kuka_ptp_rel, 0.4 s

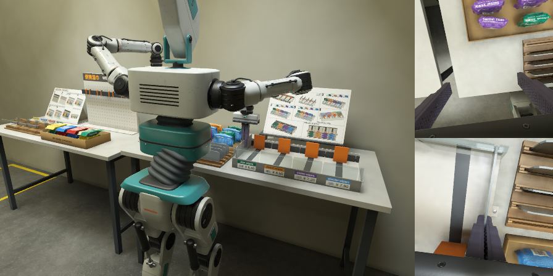R joints 100 42 -112 110 -87 74 -114, 422 -181 80, -1 0 -100, 1 100 0, 2. L joints -23 125 36 107 123 -87 34, 396 333 292, 0 0 -100, 0 -100 0, 128. Torso joints 362. Base. Camera -873 -568 531, 87 40 -30, 43 -90 2

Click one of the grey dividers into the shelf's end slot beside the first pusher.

R: PTP_REL {A1 -2.08, A2 -0.56, A3 -0.82, A4 -1.09, A5 -1.73, A6 -1.63, A7 -0.07}
R: GRIP(0.0)
L: PTP_REL {A1 -0.52, A2 0.42, A3 0.12, A4 -0.55, A5 0.15, A6 0.12, A7 -0.24}
